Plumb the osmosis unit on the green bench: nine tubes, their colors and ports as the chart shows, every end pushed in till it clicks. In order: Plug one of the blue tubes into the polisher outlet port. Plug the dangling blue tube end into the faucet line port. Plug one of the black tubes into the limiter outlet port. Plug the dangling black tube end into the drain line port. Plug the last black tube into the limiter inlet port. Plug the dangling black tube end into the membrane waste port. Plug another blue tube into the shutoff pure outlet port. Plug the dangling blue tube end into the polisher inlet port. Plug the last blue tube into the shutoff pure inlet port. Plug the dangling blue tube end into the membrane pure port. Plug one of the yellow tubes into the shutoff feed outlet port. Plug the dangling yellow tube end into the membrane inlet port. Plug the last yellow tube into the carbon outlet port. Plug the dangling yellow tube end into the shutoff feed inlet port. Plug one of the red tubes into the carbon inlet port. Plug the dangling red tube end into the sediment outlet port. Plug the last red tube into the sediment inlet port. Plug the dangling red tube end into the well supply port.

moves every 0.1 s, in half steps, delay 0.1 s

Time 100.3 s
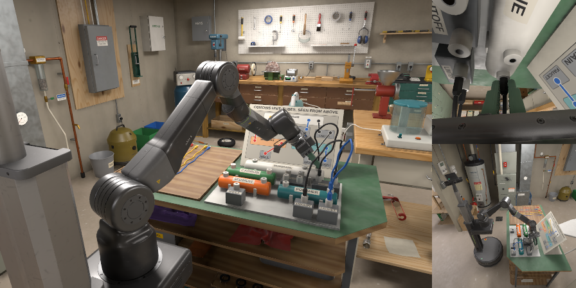C520 R600618516564576492510502599012e502526472

hold
hold
hold
R498496499
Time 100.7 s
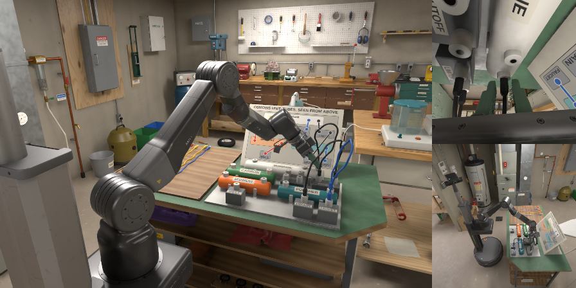C520 R600618516563577491510503599027e502526472

hold
hold
hold
R493490501
R486482501
